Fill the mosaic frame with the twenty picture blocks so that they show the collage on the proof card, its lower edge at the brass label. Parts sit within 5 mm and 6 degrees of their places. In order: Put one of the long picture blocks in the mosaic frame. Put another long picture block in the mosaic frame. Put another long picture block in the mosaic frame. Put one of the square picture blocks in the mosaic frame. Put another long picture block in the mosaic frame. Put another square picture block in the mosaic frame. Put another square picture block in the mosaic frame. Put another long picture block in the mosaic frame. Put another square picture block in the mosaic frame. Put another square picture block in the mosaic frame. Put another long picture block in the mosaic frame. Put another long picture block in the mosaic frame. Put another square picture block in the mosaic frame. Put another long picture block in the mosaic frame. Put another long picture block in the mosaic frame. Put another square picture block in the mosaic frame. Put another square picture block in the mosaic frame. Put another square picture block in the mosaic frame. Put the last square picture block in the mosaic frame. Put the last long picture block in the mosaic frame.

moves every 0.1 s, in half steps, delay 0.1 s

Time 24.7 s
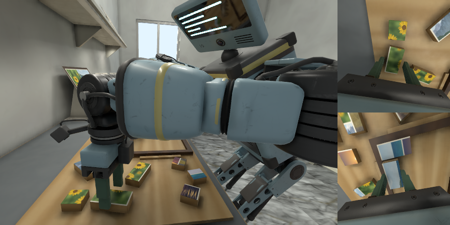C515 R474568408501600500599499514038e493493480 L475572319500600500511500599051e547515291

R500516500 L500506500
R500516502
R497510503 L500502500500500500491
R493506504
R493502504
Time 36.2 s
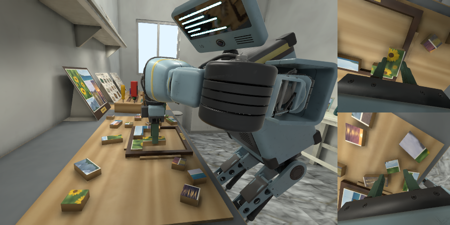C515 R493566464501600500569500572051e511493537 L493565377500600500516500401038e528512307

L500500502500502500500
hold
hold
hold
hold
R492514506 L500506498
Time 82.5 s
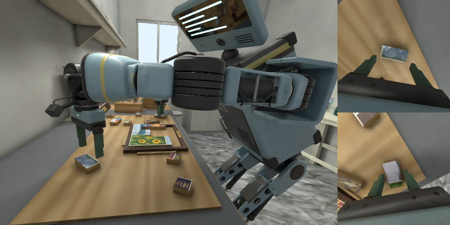C515 R493572487501600499527501596051e527509556 L446566355500600500422501562092e517510324

hold
R500500500
R500498500500500500482
hold
R500500500
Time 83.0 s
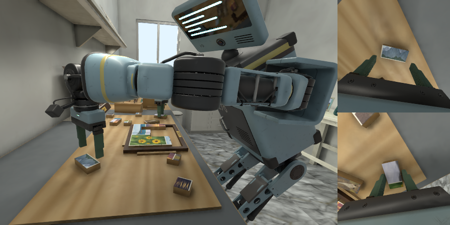C515 R493573487501600499527501596039e527510556 L447566355501600500422501562092e517510324

hold
R500500500500500500491
hold
hold
R500488500
R500476500
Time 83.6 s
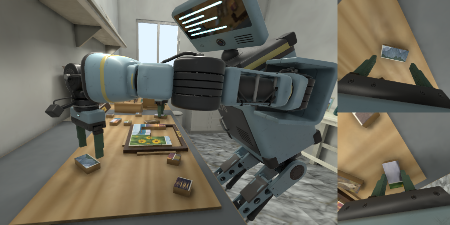C515 R493573487501600499527501596038e527510556 L447566355501600500422501562092e517510324

R499466496500502500500
R499464485500506500500
R499468463500516500500
R499476434500528498500e448476459
R496484403500540498500e424470431
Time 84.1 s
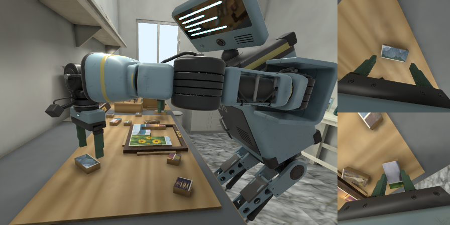C515 R493565483501600499532501595038e525507554 L447566356500600500422501562092e517510324

R495490380500550500500e413466408
R498492370500556500500e413470389
R498494368500556502500e424472386
R498500368498556500500e434482378
R496500368498556500500e446486378
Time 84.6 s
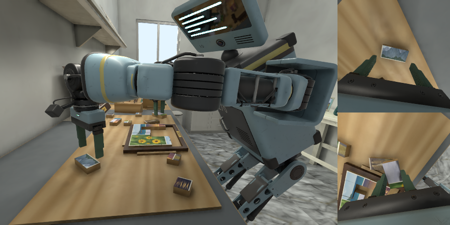C515 R493562452501600500570499571038e503499528 L447566355501600500422501562092e517510324

R496504370500558500500e456492371
R497506372500556502500e468494373
R497506388498548501500e481498389
R496506411498538501500e491498416
R498506440498528500500
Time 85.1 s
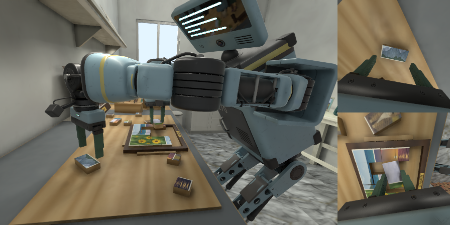C515 R492563419501600500596499528038e493496495 L446566355501600500422501562092e517510324

R497504462500518500500
R499502479
R498502491500504502500
hold
hold
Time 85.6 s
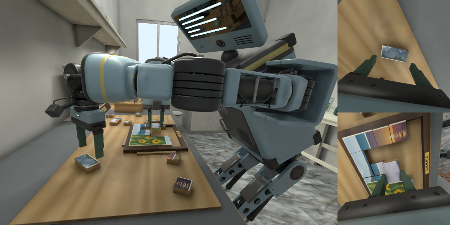C515 R492564409501600500599499513038e492497485 L446566355501600500422501562092e517511324

R500500500
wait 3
R502506500
R502512499
R502516499
R500518500
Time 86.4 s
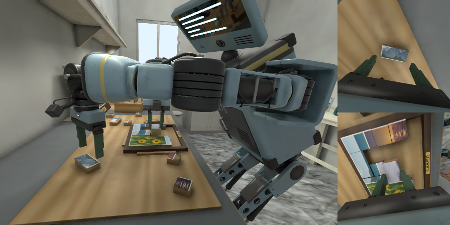C515 R492565409501600500599499513038e492497485 L447566355501600500422501562092e517511324

R500518500
R498518500
R495512497
R492506492
R493502494
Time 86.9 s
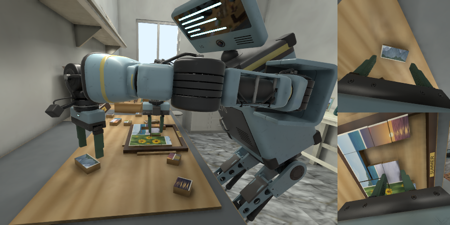C515 R492570408501600500599499513038e492500484 L447566355501600500422501562092e517511324

hold
hold
R499500498500498500510
R499500498500498500506
hold
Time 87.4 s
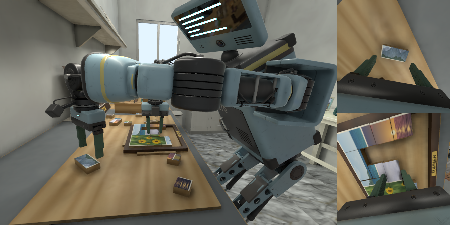C515 R491570407501600500599499514048e492500483 L447566355501600500422501562092e517511324

hold
hold
hold
R500490500
R497476503500500500507
R487468513
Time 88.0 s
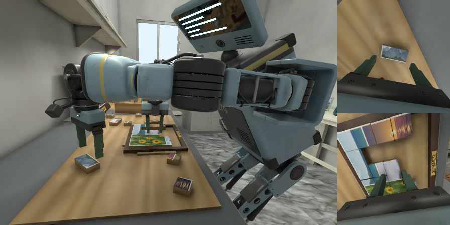C515 R491569407501600500599499514044e492500483 L446566355501600500422501562092e517511324

R471468528500502500500
R444478553
R426488571
R416496579500502498500
R415502581e506506555
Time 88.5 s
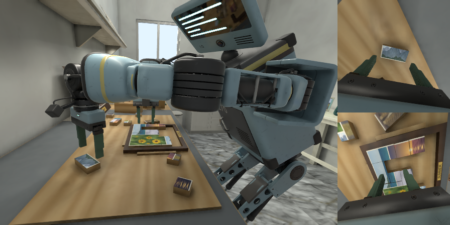C515 R477563420501600500599499513051e492498493 L446566355500600500422501562092e517511324

R415506581500502500500
R418508577500502502500
R431510568500502500500
R444510555500502500500
R461508536
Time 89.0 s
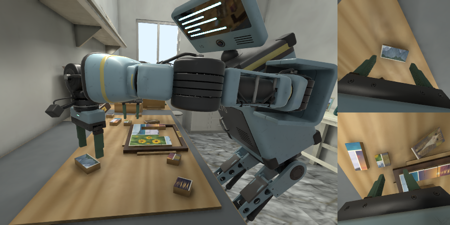C515 R457564439502600499599498511051e494501506 L446566356501600500422501562092e517511324

R474508523
R485504513
hold
R498500501
R500500500
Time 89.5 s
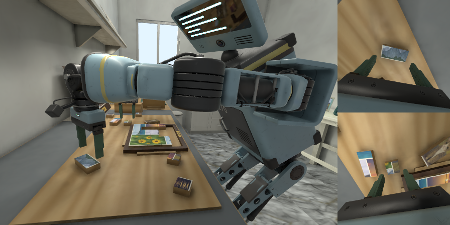C515 R451566444501600499599499511051e494503508 L447566355501600500422501562092e517510324

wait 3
R498512508
R498524516500502500500
R498530516
R500526510
R499520504
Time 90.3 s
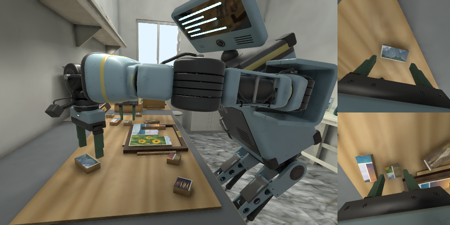C515 R451570446501600499599499510051e494505510 L446566356501600500422501562092e517510324

R500512500
R500506500
hold
R500500500500500500482
R500500500
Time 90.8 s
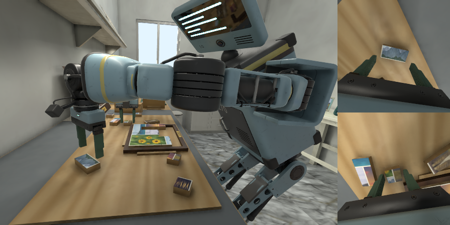C515 R451573447501600499599499510051e494507510 L447566355501600500422501562092e517510324

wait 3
R500500500500500500492
hold
hold
R500488500
R502476500
R505466497500496500500e502478500
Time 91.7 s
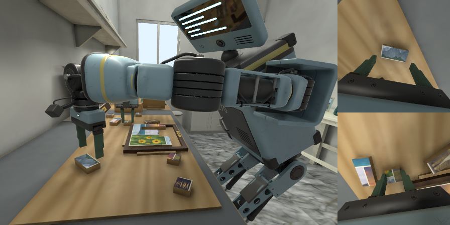C515 R451572447501600499599499510038e494506510 L446566355501600500422501562092e517510324

R511464490500490500500e503476497
R528468476500474500500e501480494
R551476459500456500500e500482490
R575482435500432500500e497486479
R593488419500414500500
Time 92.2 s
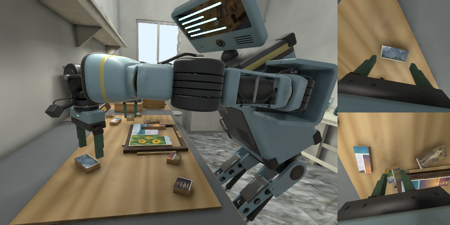C515 R457564442501600499596499529038e495501509 L446566356501600500422501562092e517511324

R603494413500406500500
R605500414500406500500
R605504414500406500500
R600506415500408500500e492500430
R587506426500422500500e496496429
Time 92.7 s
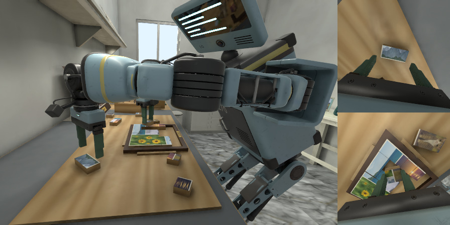C515 R484563420501600500542500591038e492500496 L446566355501600500422501562092e517511324

R569506442500438498500
R548506462499456498500
R531506474498472500500
R516504485500484500500
R508502494
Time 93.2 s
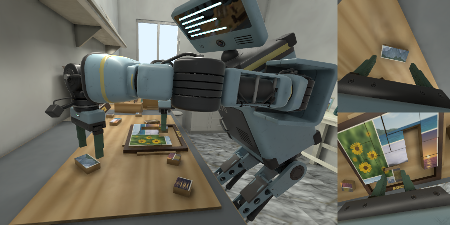C515 R501564406501600500490500599038e492501482 L446566355501600500422501562092e517510324

R502500499500498500500
hold
hold
hold
hold
R498506500 L496512493
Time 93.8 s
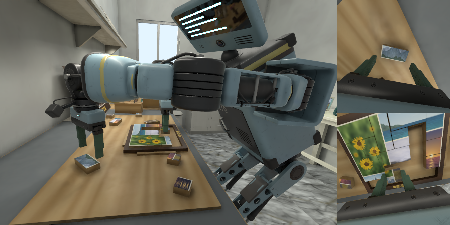C515 R502564405501600500486500599038e492501481 L447566355501600500422501562092e517510324

R499512498 L489526485
R499516498 L489532485
R500516498 L494528490
R500518500 L497522495
R500518500 L499514498502500500481
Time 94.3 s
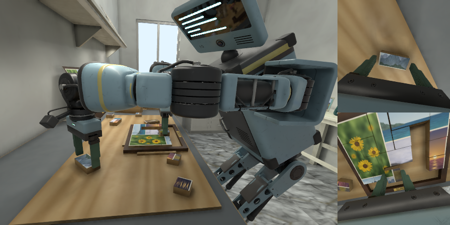C515 R502568405501600500487500599038e491503481 L445572353501600500422501562092e516514325

R497512497
R496506493
hold
R499502498
L500500500500500500492
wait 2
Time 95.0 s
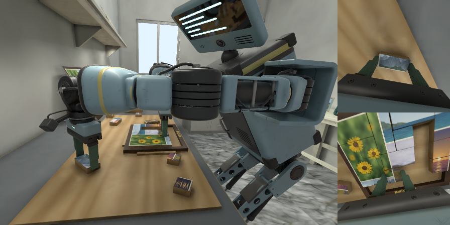C515 R501570404501600500487500599038e491504480 L445573353501600501422500562078e517515325

hold
R500500500
hold
hold
hold
R500500500500500500510
R500500500500500500506
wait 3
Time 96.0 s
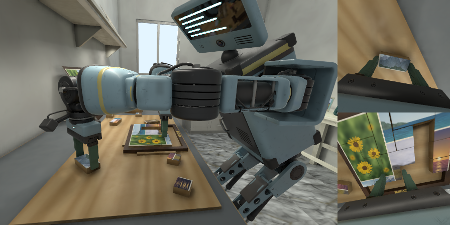C515 R501570404501600500487500599044e491504480 L444573352501600501422500562078e517515325

hold
R498490500 L500488500
R496478501500502500507 L502476500
R483468510500512500500 L505466503
R464468522500526500500 L513464507500504500500
R435478540500546500500 L532466520500510500500
R413490556500564500500 L554476531500518500500
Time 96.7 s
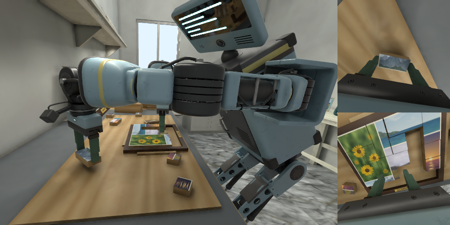C515 R497564406501600500496500600051e491502483 L446567353500600501422500563078e517512323

R403496562500572500500 L579484547500526500500e529486454
R403496562500572500500e503494548 L601490559500532498500e529488455
R403498562500572500500 L614494566499536498500e525492465
R401500563500572500500 L616494566500538500500e521494472
R400506565500572500500 L616500566500538498500e515496481
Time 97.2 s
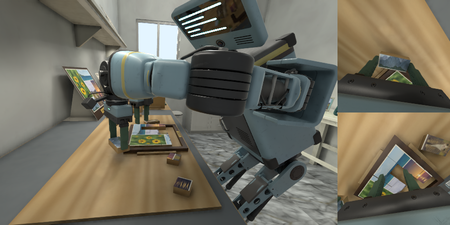C515 R472562421501600499557500582051e492501496 L468563366500600500440500580078e524509313

R399504563500574502500 L615500568500538498500e506498493
R401508563502574500500 L617506569500538498500e497500505
R403508563502572500500 L615508568500536498500e491498512
R415508554500562500500 L601508559500532498500e488496516
R431508541500550502500 L581506548500526498500
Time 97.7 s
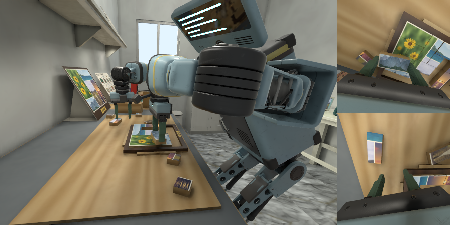C515 R445564438502600499596499528051e492504499 L499563384500600499471500596078e525508311

R452508528501536502500 L560508535500520498500
R469506517501522502500 L538506523500512498500
R481502510500512500500 L520502513500506500500
R491502504500506500500 L509502506500504500500
hold
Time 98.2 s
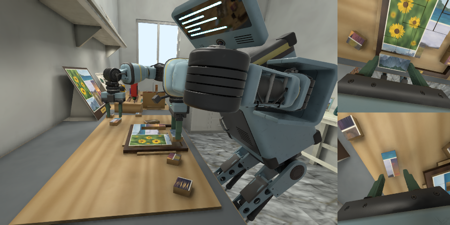C515 R433566446501600499600499497051e491505496 L514565392500600499486501599078e522508315

hold
R500500500
hold
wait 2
R501512513 L502504500
R500524525 L502510500
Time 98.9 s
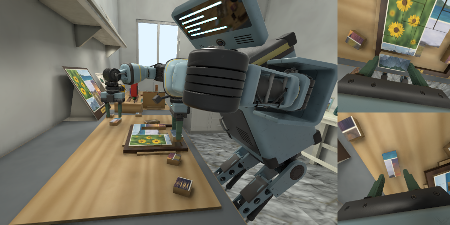C515 R433566446501600499600499497051e491506496 L514565392500600499487501599078e522508315

R500530527500498500500 L500516500
R500526518 L500516500
R500520508 L496510499
R500514502500500500482 L494504499
L494510499
